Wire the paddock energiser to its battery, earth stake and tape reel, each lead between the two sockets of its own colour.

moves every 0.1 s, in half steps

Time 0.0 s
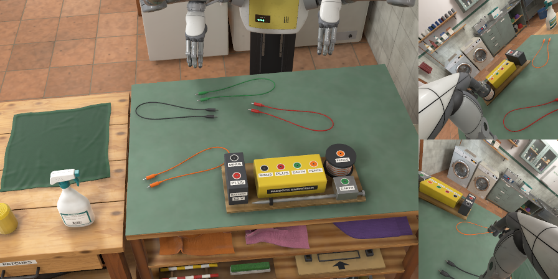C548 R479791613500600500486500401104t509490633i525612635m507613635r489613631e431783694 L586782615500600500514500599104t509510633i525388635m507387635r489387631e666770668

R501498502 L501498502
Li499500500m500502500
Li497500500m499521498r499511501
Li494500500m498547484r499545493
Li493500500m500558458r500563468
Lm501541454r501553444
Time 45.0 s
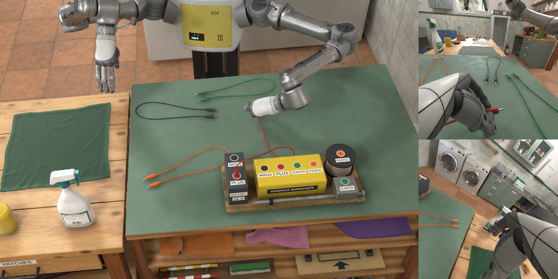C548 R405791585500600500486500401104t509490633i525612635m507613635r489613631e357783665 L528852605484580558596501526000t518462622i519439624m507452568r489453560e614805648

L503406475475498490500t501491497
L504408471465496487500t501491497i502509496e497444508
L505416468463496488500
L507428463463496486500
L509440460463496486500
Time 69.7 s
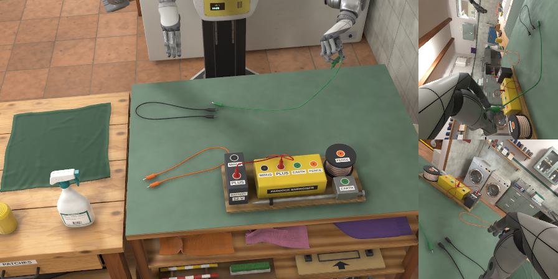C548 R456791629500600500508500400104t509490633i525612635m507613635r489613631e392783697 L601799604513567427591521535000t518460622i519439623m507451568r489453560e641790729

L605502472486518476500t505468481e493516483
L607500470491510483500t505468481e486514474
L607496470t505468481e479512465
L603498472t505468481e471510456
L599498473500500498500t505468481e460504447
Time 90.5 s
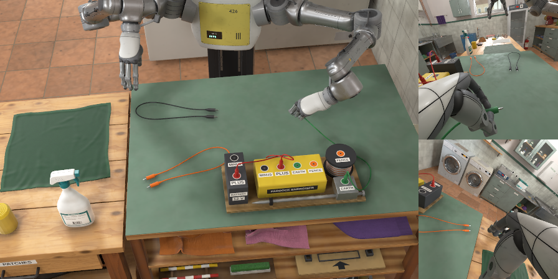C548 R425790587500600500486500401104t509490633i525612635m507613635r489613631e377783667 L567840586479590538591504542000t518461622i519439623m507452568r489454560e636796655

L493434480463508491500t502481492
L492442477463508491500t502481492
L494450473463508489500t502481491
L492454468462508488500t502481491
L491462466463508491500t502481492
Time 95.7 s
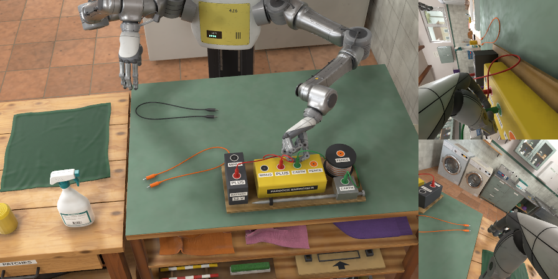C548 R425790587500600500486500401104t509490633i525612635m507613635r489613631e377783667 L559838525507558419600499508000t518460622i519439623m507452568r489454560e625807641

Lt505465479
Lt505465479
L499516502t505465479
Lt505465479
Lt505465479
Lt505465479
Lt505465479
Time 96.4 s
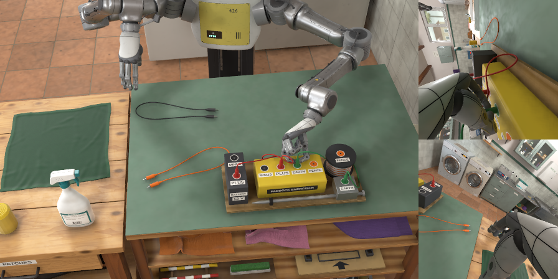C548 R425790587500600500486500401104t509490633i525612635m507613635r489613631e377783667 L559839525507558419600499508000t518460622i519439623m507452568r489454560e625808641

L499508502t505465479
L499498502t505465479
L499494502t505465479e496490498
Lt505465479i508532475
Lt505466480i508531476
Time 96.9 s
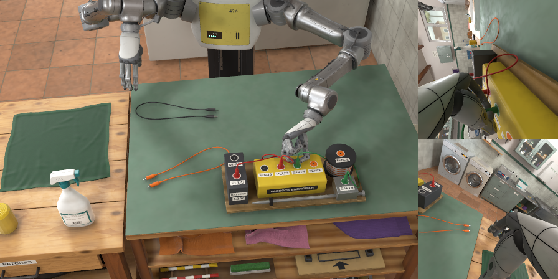C548 R425791587500600500486500401104t509490633i525612635m507613635r489613631e377783667 L559839524507559419600499508000t518460623i519439623m507452568r489454560e625806641

Lt504471484i507528481m500499499r500499499
Lt503476488i505523486m500499498r500499498
Lt502481491i504519490m500499498
Lt502483492i503516491m500500499r500499500
Lt501489495i502510494m500501503r500501503
Lt499500498i499499498m500500507r500504507
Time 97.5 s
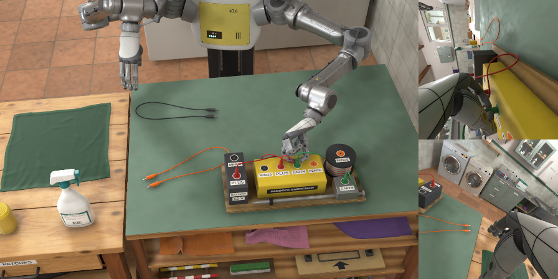C548 R425790587500600500486500401104t509490633i525612635m507613635r489613631e377783667 L559839524507559419600499508000t518460623i520439623m507451568r489453560e625806641

Lt499507500i498492500m500501509r500504511
Lt499508500i498491501
Lt499508500i499492501r500500506
Lt499503500i499497500m500501505
hold
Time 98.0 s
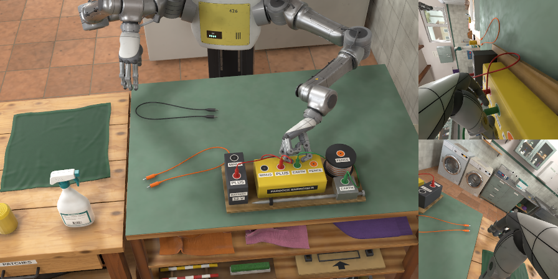C548 R425790587500600500486500401104t509490633i525612635m507613635r489613631e377783667 L559839524507559419600499508012t516469622i518429624m507453578r489457571e625806641

Li500501500m500501504
hold
hold
R475498498499500493500 L492480525
R449500491497500486500 L482458547
R426500490497500477500 L466432553499498502500
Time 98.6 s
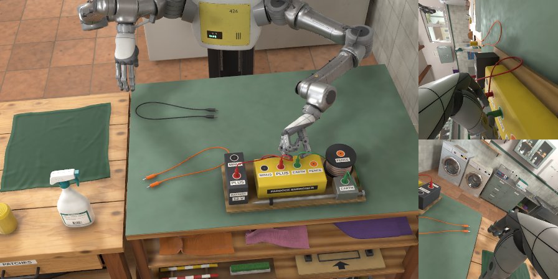C548 R420791586504600500486500401104t509490633i525612635m507613635r489613631e374784669 L558835529507559419600499508011t516469622i518430624m507453580r489457571e627805643

R420500490495500472500 L453418543502496505500
R419502487494500469500 L447412527507488514500
R424504485496500470500 L444416515510480522500t500498500i500502500
R434502487496502474500 L445424507512474527500t500496499i500503499
R444500489496502479500 L444434504512474529500t501489497i502511496m500500497r500500498
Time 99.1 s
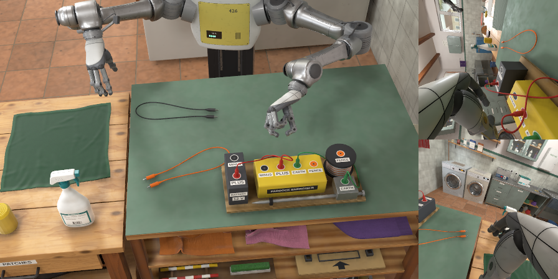C548 R402791582529595496487500401104t509490633i525612635m507613635r489613631e367792676 L544815535509565424597512521008t517467622i518431623m507453580r489457571e624800641

R455500494497500486500 L444442504510474528500t500497499i500503499m499500500r501500500
R465500496498500490500 L441454505510474528500t500502501i500498501r500500501
R482500497 L439464504510474528500r500500501
L438470504512474529500e451504466
L439474504512476529500
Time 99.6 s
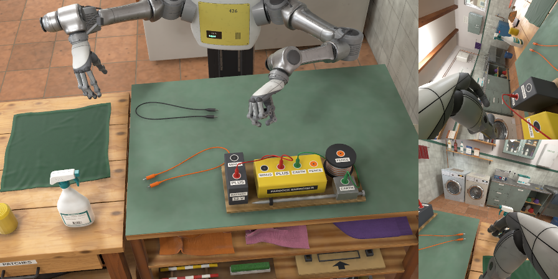C548 R394791580537593495486500401104t509490633i525612635m507613635r489613631e365795677 L529804536508574434584531545006t517466622i519433623m506453580r489457571e613800632

R503496503 L441478505510476528500t500501500
L442482503510474528500
L440484503510474528500
L442486503510474528500
L444490504511474526500
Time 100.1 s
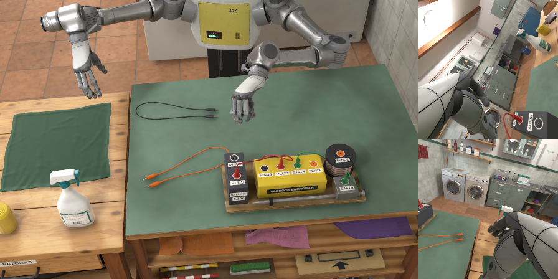C548 R394791580537593495486500401104t509490633i525612635m507613635r489613631e365795677 L513800537502582443561544565007t517467622i519432623m506453580r489457571e599802624

L443492506512474527500
L443492506512474529500
L444494504510474528500
L446496503511474526500e432504482
L444496504511474526500e435506485
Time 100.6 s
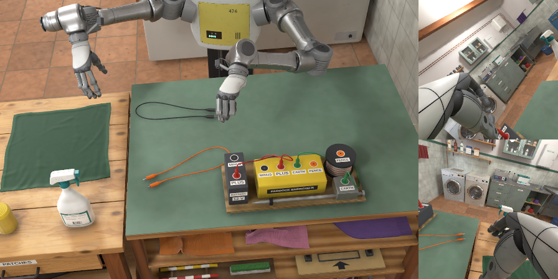C548 R394791580537593494486500401104t509490633i525612635m507613635r489613631e366795677 L497799538493587451532548582007t517467622i519432623m506453580r489457571e583804619

L446498505510474528500e432506486
L446498505510474528500
L446502505510476528500
L444502504510476528500
L444504504511474526500
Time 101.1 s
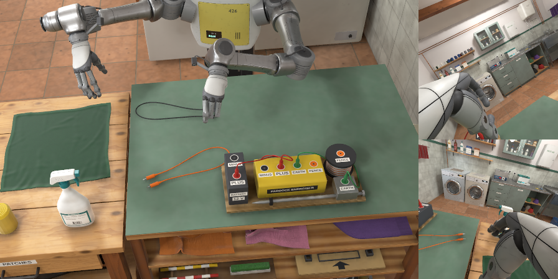C548 R394791580537593495486500401104t509490633i525612635m507613635r489613631e365795677 L482799538481588457501544590007t517467622i519432623m506453580r489457571e566806616

L441506505512474527500
L440508507512474527500
L441514505510474528500
L441518505510474528500e429506509
L439522506510474528500
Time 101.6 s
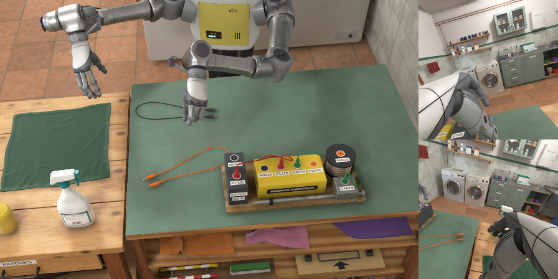C548 R394791580537593494486500401104t509490633i525612635m507613635r489613631e366795677 L465803539469587461470530591007t517467622i519432623m506453580r489457571e546808617

L440526507511474526500
L440538507511474526500
L443552506510474528500
L452568506510474528500
L461584505511476526500
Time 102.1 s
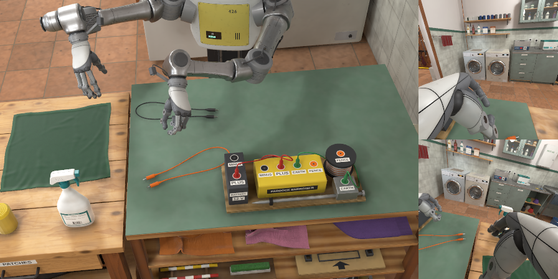C548 R394791580537593495486500401104t509490633i525612635m507613635r489613631e366795677 L450814540457581461445511583007t517467622i519432623m506453580r489457571e529814621

L470596504507484518500e468552514
L474600504e480550511
L479596504501498503500
L485588504
L489574504
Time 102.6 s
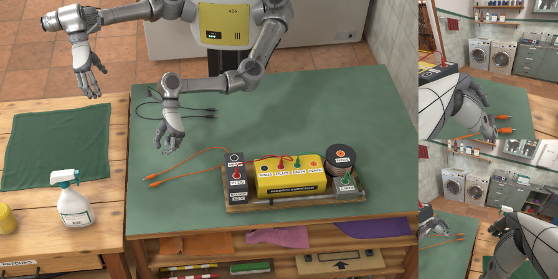C548 R394791580537593495486500401104t509490633i525612635m507613635r489613631e366795677 L442839541453579460438503578007t517467622i519432623m506453580r489457571e524827624

L497558503
L501532503
hold
hold
hold
hold
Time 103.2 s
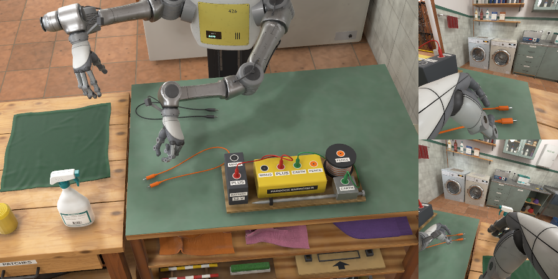C548 R394791580537593494486500401104t509490633i525612635m507613635r489613631e366795677 L441847541453579460438503578007t517467622i519432623m506453580r489457571e523832625

hold
R505496504 L506498502
hold
R505496504 L506496502
hold
hold
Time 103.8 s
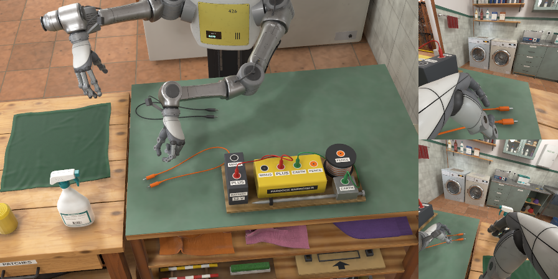C548 R395791580537593494486500401104t509490633i525612635m507613635r489613631e366795677 L442847541453579460438503578007t517467622i519432623m506453580r489457571e524832625

L484514487498502499500
L464532472496502498500
L453544467496502498500e419470533
L457546469496500498500e413464545
L475540476496500500500e423478543
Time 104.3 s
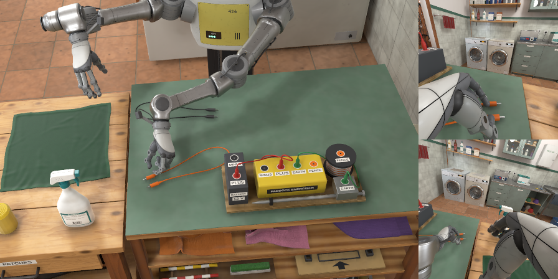C548 R394791580537593494486500401104t509490633i525612635m507613635r489613631e366795677 L432857533454579460439505579007t517467622i519432623m506453580r489457571e510827631

L491536490e445498537
L503532499e468506523
L506524502e480506516
Le487504510
L506500507
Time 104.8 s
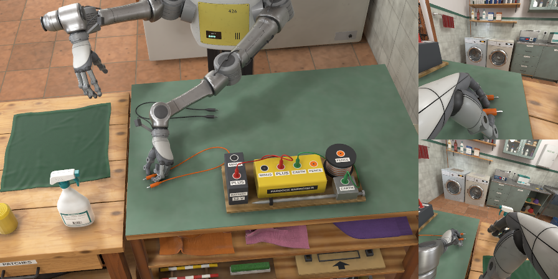C548 R395791580537593495486500401104t509490633i525612635m507613635r489613631e366795677 L431863532454578459439506579007t517467622i519432623m506453580r489457571e504827635

hold
hold
hold
Lt501497500i500503500
Lt501496500i500504500
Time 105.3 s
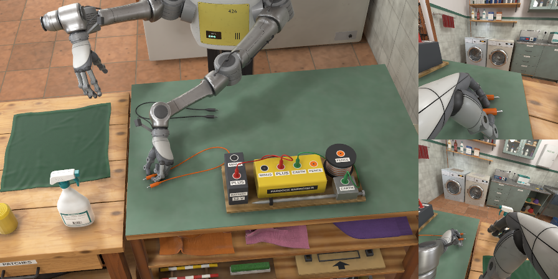C548 R395791580537593494486500401104t509490633i525612635m507613635r489613631e366795677 L431863532454578459439506579007t517466622i519433623m506453580r489457571e504827635

Lt501496500i500504500
Lt501496500i500504500
Lt500496500i500504500
Lt500501500i499500500
Lt500495498i501506497m500499499r500500499
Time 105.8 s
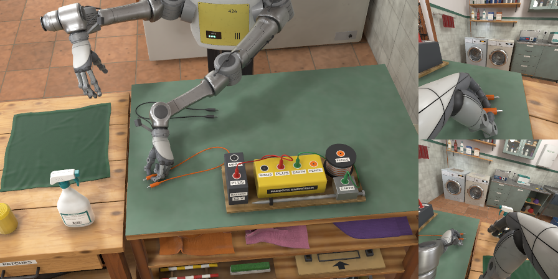C548 R395791580537593495486500401104t509490633i525612635m507613635r489613631e366795677 L431863532454578459439506579001t518462622i519436624m506454580r489457571e504827635

Lt501489496i502512494m501500497r500500497
Lt501484493i503516491m501500496r500500497
Lt501484494m500500497r500500497
L506498507t501483494i503515493m500500497r500500497
Lt502483493m500500497r500500497
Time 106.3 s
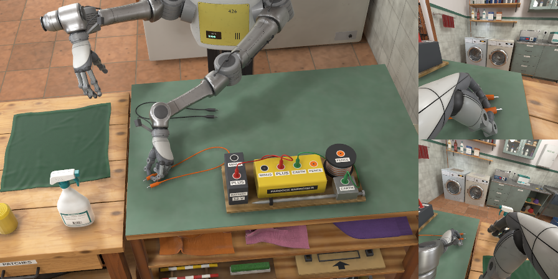C548 R395791580537593495486500401104t509490633i525612635m507613635r489613631e366795677 L431864532454578459439506579000t518460622i520439623m507453574r489456566e504827635

Lt501489496i502509496m500500497r500500497
Lt501489496m500500497r500499497
Lt501489496m500500497r500499497
Lt501489496m500500497r500499497
Lt501487495i501511495m500499497
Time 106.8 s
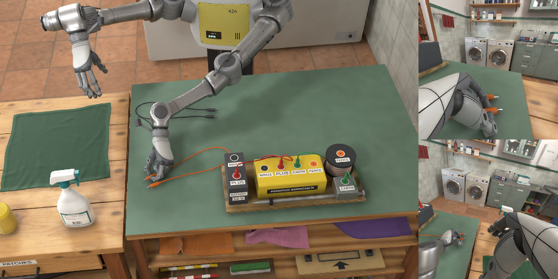C548 R395791580537593494486500401104t509490633i525612635m507613635r489613631e366795677 L431863532454578459439506579000t518461622i520438623m507453570r489455562e504827635

L506488507t502481491i503517490r500499499
L508474508t503476488i504521487m500498499r500498499e511484489
L512456512t503475487i505522486
L517442520t503474487i505523486
L524428530t503476488i505521488
